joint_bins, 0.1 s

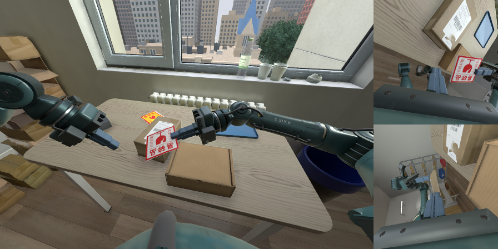R joints 70 53 -74 114 -39 40 -155, 395 -17 187, -9 97 -25, 3 -24 -97, 0. L joints 65 58 -45 120 103 -89 61, 393 163 179, 7 -51 -86, 0 -86 51, 0. Torso joints 257. Base. Head -8 38. Camera 115 -12 448, 78 -11 -61, -14 -99 0

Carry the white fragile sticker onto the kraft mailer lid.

128 128 128 128 128 128 128 0 128 128 128 128 128 128 128 1 128 128 125 125 128 128
